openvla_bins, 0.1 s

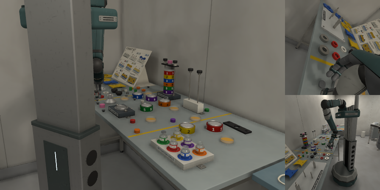R -257 13 1421, -1 95 31, -4 -31 95, 26, tips 15 26 124, 23 67 126, 7 68 125. Base. Camera 444, 1 -96 -27

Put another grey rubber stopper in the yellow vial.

127 134 130 128 128 128 58 128 128 128 128 128 128 128 128 128 128 128 128
